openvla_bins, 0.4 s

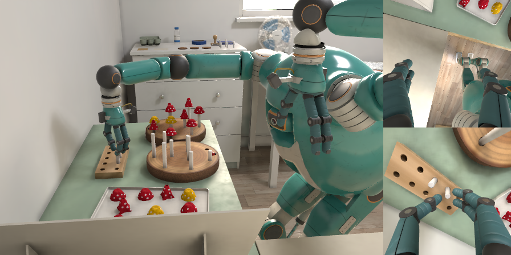R -244 68 1065, 2 93 37, 70 25 -66, 20, tips 0 -19 145, 12 18 147, -12 18 147. L 225 10 683, 1 93 37, -27 -35 90, 126, tips 0 75 145, 12 -74 147, -12 -74 147. Base. Camera 528, -1 -93 -37

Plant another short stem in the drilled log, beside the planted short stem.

128 138 132 128 128 128 11 128 134 128 128 123 128 128 122 128 128 128 128 128 128 128 255 128 128 128 128 128 128 128 128 128 128 128 128
